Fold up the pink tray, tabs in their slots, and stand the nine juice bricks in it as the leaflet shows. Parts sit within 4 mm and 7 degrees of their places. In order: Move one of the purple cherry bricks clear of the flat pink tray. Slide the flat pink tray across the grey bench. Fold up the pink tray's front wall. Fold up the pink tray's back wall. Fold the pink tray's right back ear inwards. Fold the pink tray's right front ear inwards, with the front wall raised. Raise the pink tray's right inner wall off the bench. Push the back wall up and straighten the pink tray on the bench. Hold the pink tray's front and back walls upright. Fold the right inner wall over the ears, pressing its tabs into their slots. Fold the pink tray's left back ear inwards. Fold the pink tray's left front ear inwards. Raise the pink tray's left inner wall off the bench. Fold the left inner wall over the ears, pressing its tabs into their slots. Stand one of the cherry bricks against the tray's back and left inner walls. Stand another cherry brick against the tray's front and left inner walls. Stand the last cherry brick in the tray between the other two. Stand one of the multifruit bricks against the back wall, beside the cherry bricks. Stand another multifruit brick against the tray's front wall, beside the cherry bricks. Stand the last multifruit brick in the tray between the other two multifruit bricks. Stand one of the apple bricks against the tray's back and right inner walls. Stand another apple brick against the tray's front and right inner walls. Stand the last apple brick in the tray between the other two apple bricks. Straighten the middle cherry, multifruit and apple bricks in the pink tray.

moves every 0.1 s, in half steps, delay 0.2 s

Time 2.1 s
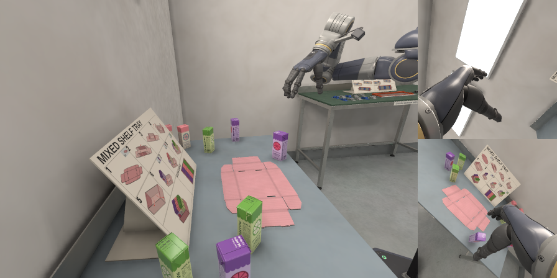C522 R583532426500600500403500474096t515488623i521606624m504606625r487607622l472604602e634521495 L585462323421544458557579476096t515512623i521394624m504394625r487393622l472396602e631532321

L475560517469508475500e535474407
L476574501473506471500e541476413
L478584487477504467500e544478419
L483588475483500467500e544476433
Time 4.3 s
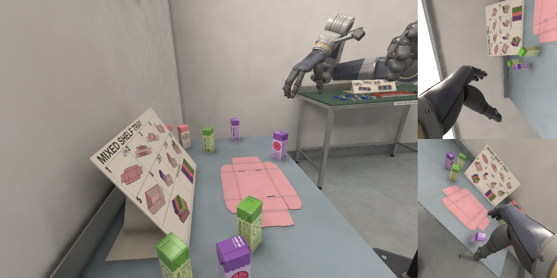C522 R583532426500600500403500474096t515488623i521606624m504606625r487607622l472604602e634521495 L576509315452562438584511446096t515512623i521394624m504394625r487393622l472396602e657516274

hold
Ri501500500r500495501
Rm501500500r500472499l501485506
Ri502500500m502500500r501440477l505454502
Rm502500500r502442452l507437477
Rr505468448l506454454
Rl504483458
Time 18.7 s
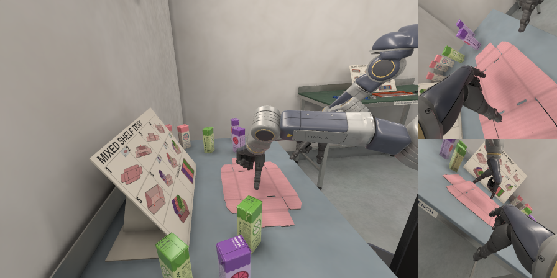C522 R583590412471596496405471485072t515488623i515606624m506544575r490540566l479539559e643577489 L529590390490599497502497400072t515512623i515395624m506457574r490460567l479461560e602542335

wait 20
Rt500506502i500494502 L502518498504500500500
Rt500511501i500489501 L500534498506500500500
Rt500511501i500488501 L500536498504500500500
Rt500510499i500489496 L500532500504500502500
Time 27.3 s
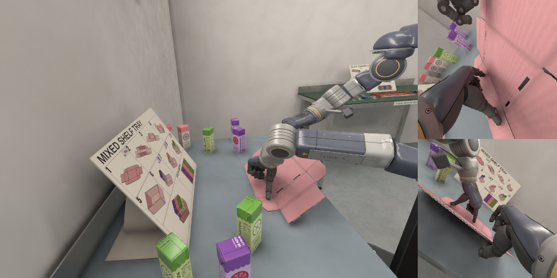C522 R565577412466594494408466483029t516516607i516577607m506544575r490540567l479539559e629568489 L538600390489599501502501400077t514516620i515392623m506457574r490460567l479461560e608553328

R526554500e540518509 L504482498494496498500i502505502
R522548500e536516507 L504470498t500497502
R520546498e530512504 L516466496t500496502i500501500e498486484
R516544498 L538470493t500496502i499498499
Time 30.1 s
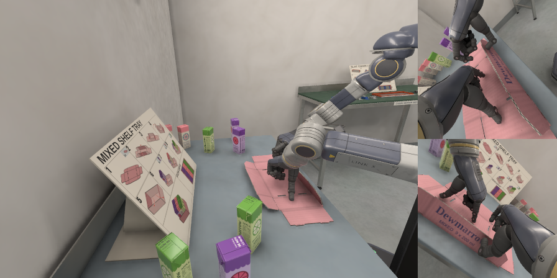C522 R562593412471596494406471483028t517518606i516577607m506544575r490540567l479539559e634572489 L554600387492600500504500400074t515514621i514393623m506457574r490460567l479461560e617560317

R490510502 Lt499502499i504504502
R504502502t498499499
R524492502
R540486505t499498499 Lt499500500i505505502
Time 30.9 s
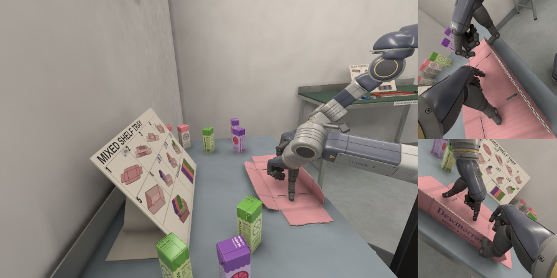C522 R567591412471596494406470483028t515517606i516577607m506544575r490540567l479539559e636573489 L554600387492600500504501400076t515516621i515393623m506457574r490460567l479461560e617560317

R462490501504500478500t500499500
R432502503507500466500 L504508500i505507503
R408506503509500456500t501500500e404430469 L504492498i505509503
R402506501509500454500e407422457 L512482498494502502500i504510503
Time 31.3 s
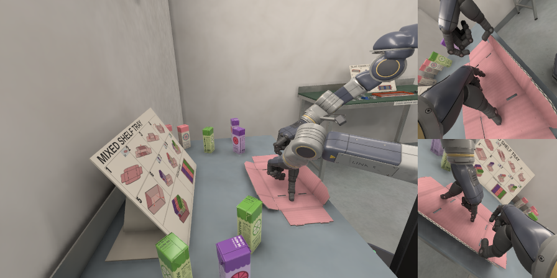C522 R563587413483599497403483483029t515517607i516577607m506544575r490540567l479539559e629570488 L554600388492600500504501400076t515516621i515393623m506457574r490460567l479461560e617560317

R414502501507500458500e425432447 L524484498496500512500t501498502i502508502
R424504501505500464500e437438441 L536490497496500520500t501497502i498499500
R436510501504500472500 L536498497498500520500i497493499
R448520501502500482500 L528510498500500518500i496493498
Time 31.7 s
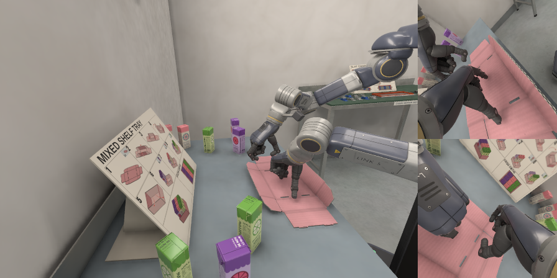C522 R543588413517598503403517482029t516517607i516577607m506544575r490540567l479539559e610554478 L557598387487599497504498400069t515514622i519403626m506457574r490460567l479461560e619560315

R462526501 L520520500500500512500i498496498
R476524504502500500500 L510526502i499498499
R488514504 L504522502
L502522500t500499500i501497499
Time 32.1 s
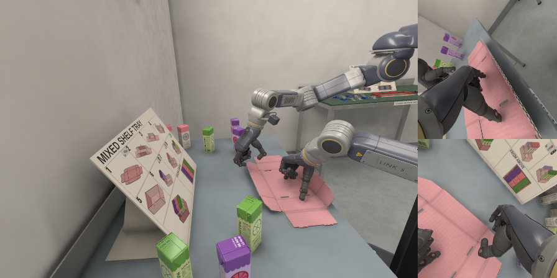C522 R533592413529596505406529482029t516517607i516577607m506544575r490540567l479539559e602546468 L562600387475597497505499400071t515513623i515396624m506457574r490460567l479461560e627566311

R500504502
Li503496499
Lt502498501i504496499
hold
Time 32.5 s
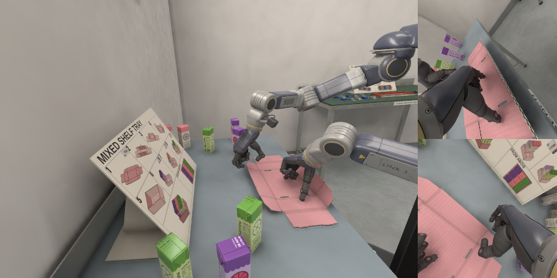C522 R532593413528596505406529483029t516517607i516577607m506544575r490540567l479539559e602546466 L562600387475597499505500400072t514514622i513397624m506457574r490460567l479461560e628567311

Lt502498501i504496499
Li505496499
Lt502497501
Li505496499
Lt502497501
Lt502497500i505495499
hold
Lt502497500i505496499
Lt504495501
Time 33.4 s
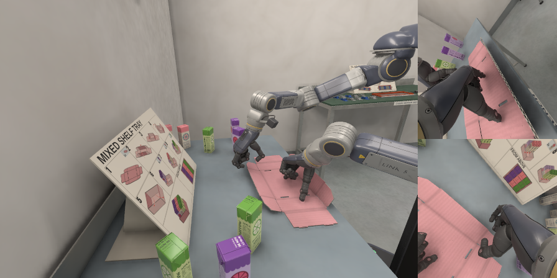C522 R532594413528596505406529483029t516517607i516577607m506544575r490540567l479539559e602546466 L562600386475597498505500400072t515513623i515395624m506457574r490460567l479461560e628567311

L502520504t503495502
hold
hold
Lt502495501i504499500
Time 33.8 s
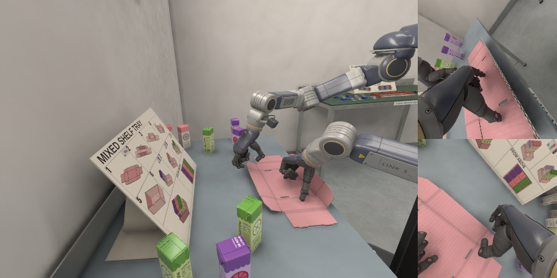C522 R532594413528596505406529483029t516517607i516577607m506544575r490540567l479539559e602546466 L562600386475597498505499400072t516512622i515393623m506457574r490460567l479461560e628567311

Lt502496501
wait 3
Li504500500
Lt501496500
hold
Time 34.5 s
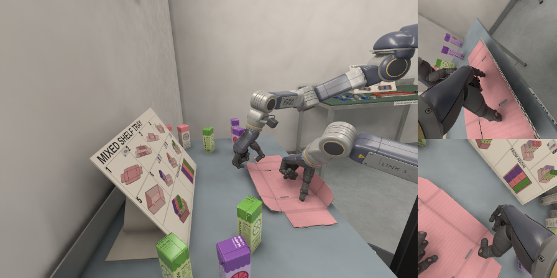C522 R532594413528596505406529483029t516517607i516577607m506544575r490540567l479539559e602546466 L562600386475597498505499400072t516512623i516393623m506457574r490460567l479461560e628567311

hold
Lt502495501i503502501
R500506500 Lt502495502
R506530494 Li503503502
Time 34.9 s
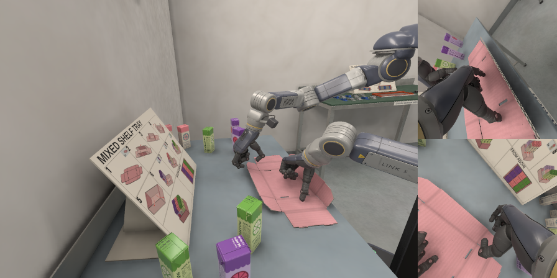C522 R532594413528596505406529483029t516517607i516577607m506544575r490540567l479539559e602546466 L562600386475597498505499400072t515512622i516392623m506457574r490460567l479461560e628567311

R512548490500500498500
R514540494
R512520500 Lt501494501
R514506504 Lt501495501i503502501
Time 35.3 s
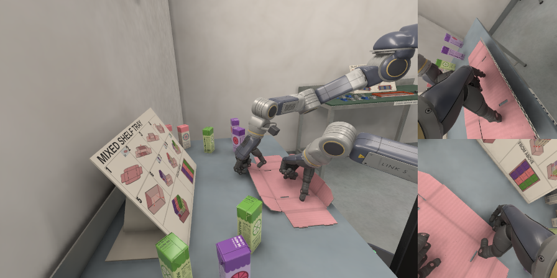C522 R534600412529595505406530483029t516517607i516577607m506544575r490540567l479539559e603549465 L562600386475597498505499400072t515513622i515394624m506457574r490460567l479461560e628567311

R516498504
R518484502
R520472502
R524468504e500492518
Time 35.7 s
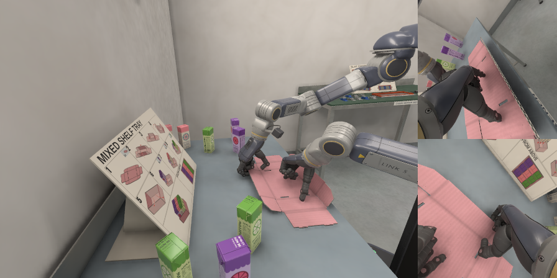C522 R537601412529596505406529483029t516517607i516577607m506544575r490540567l479539559e604552467 L562600386475597498505499400072t515512622i515393623m506457574r490460567l479461560e628567311

R528470504500498500500 Li503503501
R530474506500488500500 L502520502496502498500
R534478507498476500500i501495499 Li503504501
R538486509498470500500
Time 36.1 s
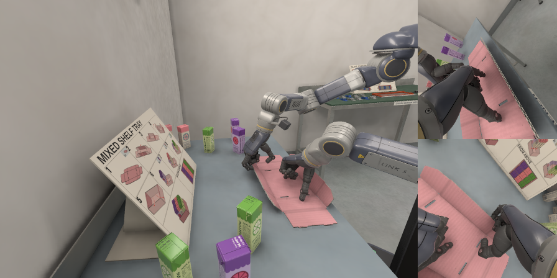C522 R542595412529596506406529482031t516517607i516581608m506544575r490540567l479539559e605551471 L562600386475597498505499400072t515512622i515393623m506457574r490460567l479461560e628567311

R540494509500470498500i501494499 Li503505502
R536504507500472498500i501493499 Li503506502
R532510506500476500500 Li503508503
R526512506500480500500i501493499 Li503510503
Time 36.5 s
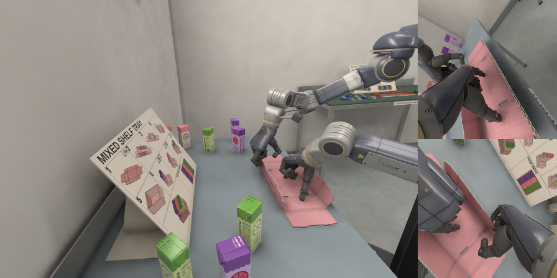C522 R549592414527596511411529464030t516517607i516580608m506544575r490540567l479539559e608553476 L562600387475597498505499400072t515512622i516393623m506457574r490460567l479461560e628567311

R520510504500484498500 Li503512504
R514508502500488498500 Li503514504
R504506502500496498500 Li503515504
R486496498500514498500 L502522500
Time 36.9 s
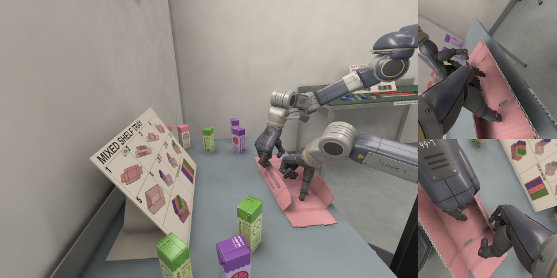C522 R554594415525596515418529451028t516517607i516576607m506544575r490540567l479539559e611555479 L562600387475597499504500400072t515512622i516394623m506457574r490460567l479461560e628567311

R468486494500528500500e478478482 Li502514504
R458482491500530500500i499500500
R458480495500524498500i500501500 Lt502496500
R468468506502508496500i500502500
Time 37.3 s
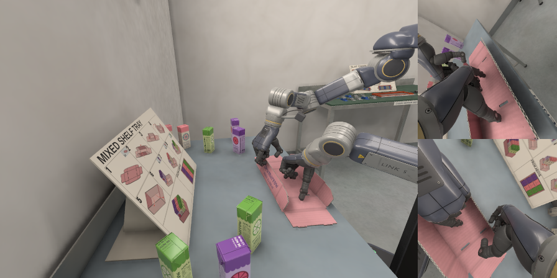C522 R550592414527596511412529462027t516517607i517573607m506544575r490540567l479539559e609553478 L562600387475597499504500400071t515512622i515395624m506457574r490460567l479461560e628567311

R480456524502492492500
R489454550504476484500i500502500
R493458568506466478500 Lt502496501
R495464564504468478500i500502501
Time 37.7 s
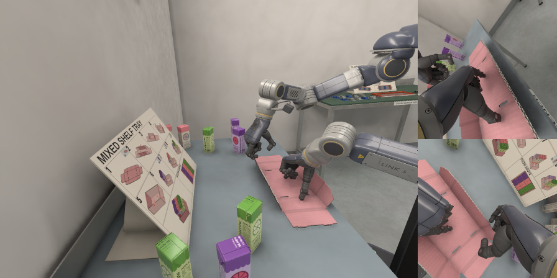C522 R544584417532594512414535464028t516517607i517575607m506544575r490540567l479539559e604547474 L562600387475597499504500400071t514512622i515395624m506457574r490460567l479461560e628567311

R497472550502474482500 Li503513503
R499482534502482488500 Lt503496501
R500490522502490492500
R500494510502496496500
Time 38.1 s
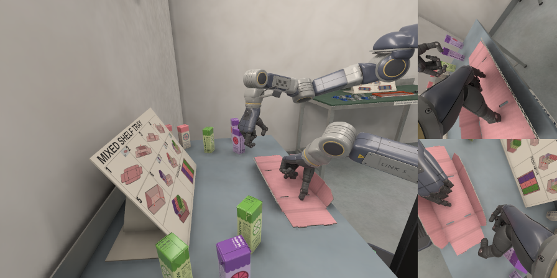C522 R544577430541588522428547448029t516517607i516577608m506544575r490540567l479539559e601539475 L562600387475597499504500400071t514512622i515396624m506457574r490460567l479461560e628567311

R500498502
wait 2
Li504513504
Lt504497501
R500502500 Li504513503
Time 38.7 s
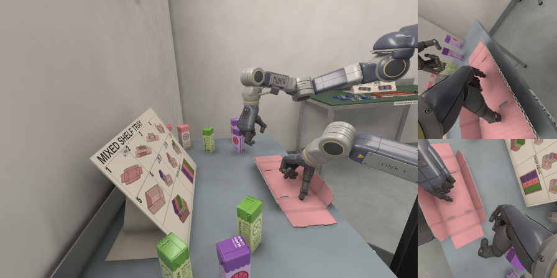C522 R544575433544586525433550446029t516517607i516577608m506544575r490540567l479539559e601537475 L562600387475597499504500400070t515512622i515396624m506457574r490460567l479461560e628567311

hold
R500502498
hold
hold
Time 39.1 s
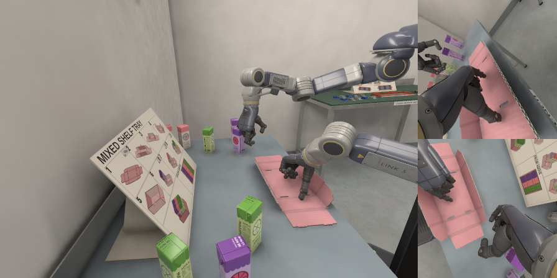C522 R544575433544586525433550446029t516517607i516577608m506544575r490540567l479539559e601537475 L562600387475597499504500400070t515512622i515396624m506457574r490460567l479461560e628567311

hold
hold
hold
hold
hold
Li503513503
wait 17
R502520502t499496504i499505505
R504538504t499492512i498512516e506516506 Li502513503
R504528502t499483516i499520516e506510506
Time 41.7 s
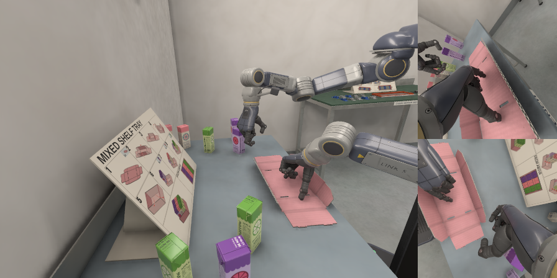C522 R543576432543586525432550446029t516517607i516578608m506544575r490540567l479539559e601537474 L562600387474597499504500400070t515512622i515396624m506457574r490460567l479461560e628567311

R502510500t499476511i500521508
Rt501480505
Ri500506499
Rt500497500
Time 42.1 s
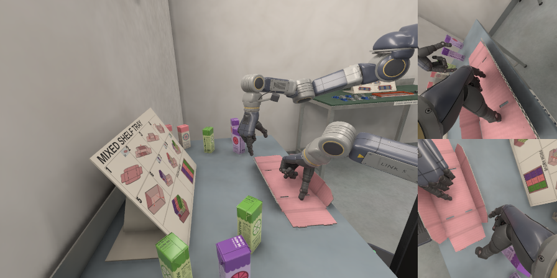C522 R544581433544586525433550446064t515495624i515603624m506544575r490540567l479539559e602539476 L562600387475597499504500400070t515512622i515396624m506457574r490460567l479461560e628567311

R500504500t499500500
R500530500
R502556500
R512550504
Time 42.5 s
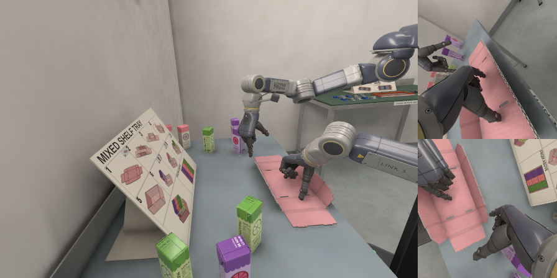C522 R544581433543586525433550446071t515489623i515606624m506544575r490540567l479539559e602539476 L562600387475597499504500400070t515512622i515396624m506457574r490460567l479461560e628567311

R522528508 Li503513503
R534508511500492502500i501500500
R542496509498482502500
R538490503494472506500
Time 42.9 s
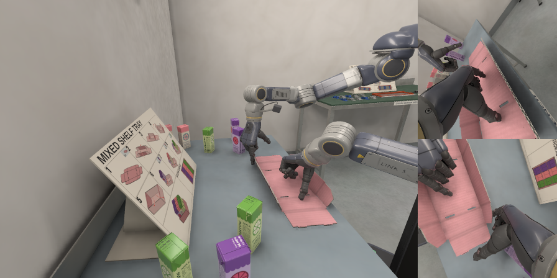C522 R547591434543586526433550445072t515488623i515606623m506544575r490540567l479539559e605545477 L562600387475597499504500400070t515512622i515396624m506457574r490460567l479461560e628567311

R532490492492462512500e520512528
R522490482490452516500e516508522
R514494472488446518500
R501500464490446518500
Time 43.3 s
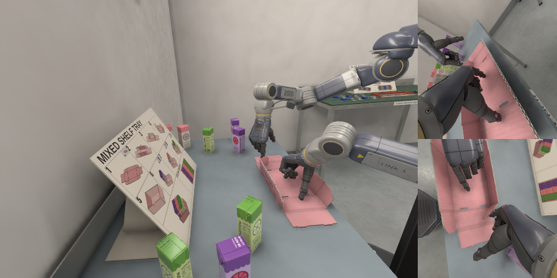C522 R554589435532590530443544431071t515488623i515604624m506544575r490540567l479539559e610549484 L562600387475597499504500400070t515512622i515396624m506457574r490460567l479461560e628567311

R487502460492448516500i501504499
R479506464494456510500 Li504512503
R474508470498468508500i500505498
R474510476500478506500i500504498
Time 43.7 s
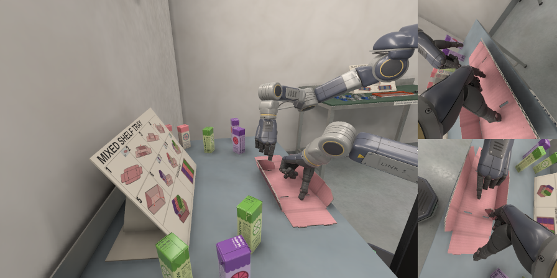C522 R553589426505595531474531409071t515488623i516604624m506544575r490540567l479539559e611551484 L562600387475597499504500400070t515512622i515396624m506457574r490460567l479461560e628567311

R476510480500484504500
R478510484500486504500
R484508488500490504500
R504496504500500500500i499501500
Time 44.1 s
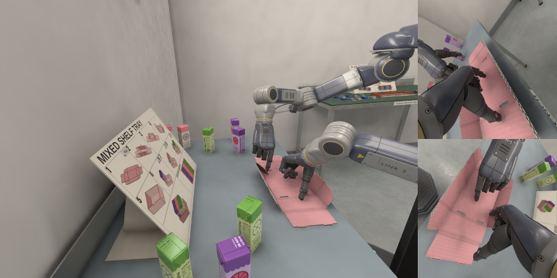C522 R547591421496595531489530405072t515488623i516607623m506544575r490540567l479539559e607549478 L562600387475597499504500400070t515512622i515396624m506457574r490460567l479461560e628567311

R524484520500510498500
R534480531500524494500e517502536
R534476533500536490500i499498500
R526466526500532492500i500498501
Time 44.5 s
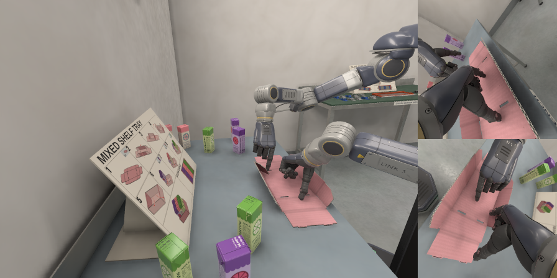C522 R549590423497595531486530406073t515488623i515608623m506544575r490540567l479539559e607550479 L562600387475597499504500400070t515512622i516396624m506457574r490460567l479461560e628567311

R518458516500522494500
R520456512502516498500
R530460512506512502500
R554478515508510510500 Li503513503
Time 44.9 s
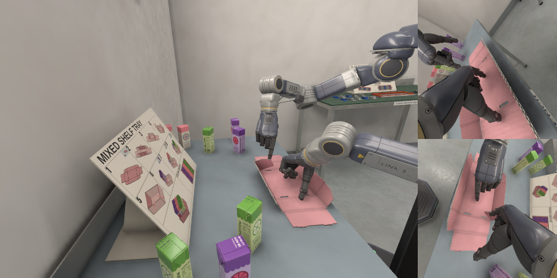C522 R555582428509595530468531411072t515488623i515606623m506544575r490540567l479539559e610549485 L562600387475597499504500400070t515512622i516396624m506457574r490460567l479461560e628567311

R578496521510510516500e545524547
R598502525512514520500
R606502526512514522500
R590502519510512518500
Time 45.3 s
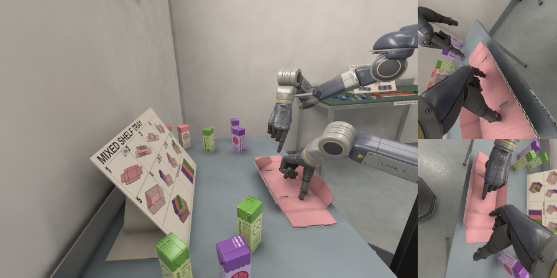C522 R569578433502593536457533416072t515488623i515606624m506544575r490540567l479539559e616551492 L562600387475597499504500400070t515512622i516396624m506457574r490460567l479461560e628567311

R564502515508508512500
R540502509506504506500
R524500504504504504500
R512500502
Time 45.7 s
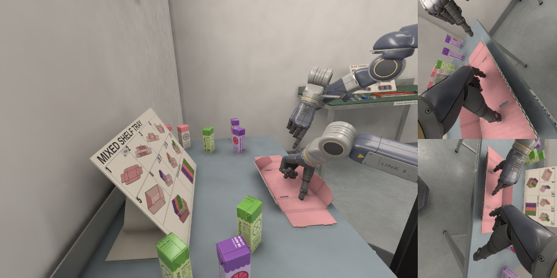C522 R586578437493591542446532422072t515488623i515606624m506544575r490540567l479539559e627557499 L562600387474597499504500400070t515512622i515396624m506457574r490460567l479461560e628567311

hold
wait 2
Li503513503
hold
hold
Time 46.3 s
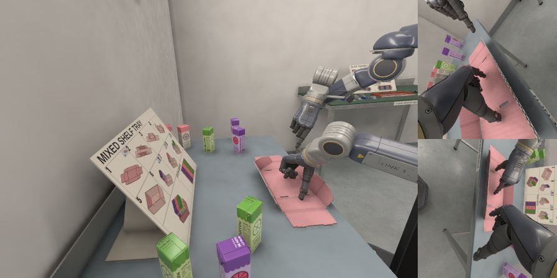C522 R588578438493590543445532423072t515488623i515606624m506544575r490540567l479539559e629558500 L562600387475597499504500400070t515512622i515396624m506457574r490460567l479461560e628567311

hold
hold
hold
hold
hold
hold
hold
Li502513503
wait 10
Li503513503
hold
hold
hold
hold
hold
Li504513504
hold
hold
hold
hold
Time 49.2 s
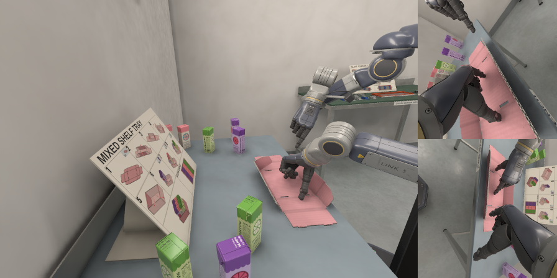C522 R588578438493590543445532423072t515488623i515606624m506544575r490540567l479539559e629558500 L562600387475597499504500400070t515512622i515396624m506457574r490460567l479461560e628567311

hold
hold
hold
Li503512503
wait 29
Li502512503
hold
hold
hold
hold
R500526500e514508506
R502552500
R502564500 Li503512503
R498564500
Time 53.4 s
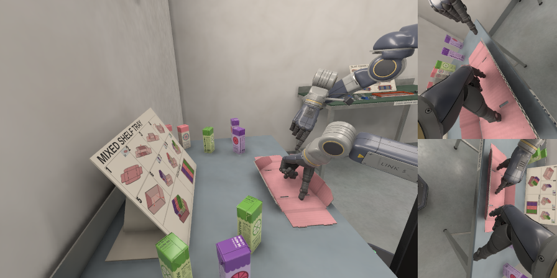C522 R588582438493590543445532423072t515488623i515606624m506544575r490540567l479539559e630559501 L562600387475597499504500400070t515511622i515396624m506457574r490460567l479461560e628567311

R480550508
R462528509i499507498
R454506503500500498500i499506498 Li506510503
R456492495498498498500 Li506510503
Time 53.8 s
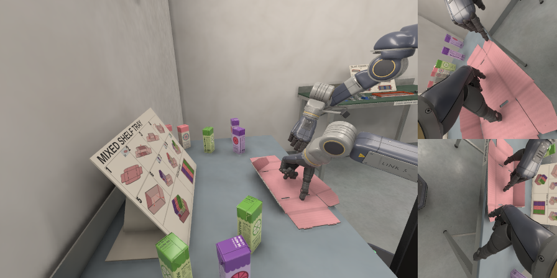C522 R586593439492590543445532423071t515488623i515604624m506544575r490540567l479539559e637564501 L562600387474597498505500400069t517511622i513399625m506457574r490460567l479461560e628567311

R458484483492498496500
R460484471486496492500i500499500 Li506510502
R471488464484496492500i500498501
R483492458484496492500e474492482
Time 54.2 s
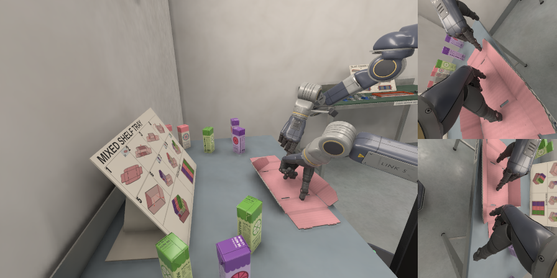C522 R577591436495592539447530421073t515488623i515608623m506544575r490540567l479539559e631562499 L562600387474597499505500400069t517512622i514399625m506457574r490460567l479461560e628567311

R497498454488496490500e476494482 Li507510503
R511504454490498490500e482502480
R519508462494500492500 Lt500497500
R522510474498500494500
